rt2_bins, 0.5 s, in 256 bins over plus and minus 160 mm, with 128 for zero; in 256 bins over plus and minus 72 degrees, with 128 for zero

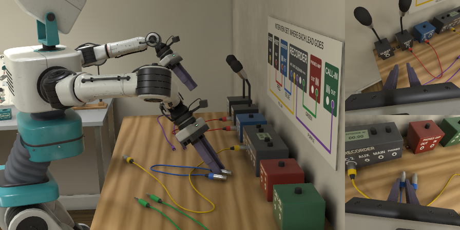R 481 -374 18, 38 -46 -81, -77 -63 0, 19. L 684 189 154, 46 -45 -76, -70 -72 1, 29. Base. Camera -215 -1595 598, 39 88 -27, 91 -42 -4

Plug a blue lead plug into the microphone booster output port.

0 135 141 159 128 128 129 255 128 128 128 128 128 128 198 128 128 128
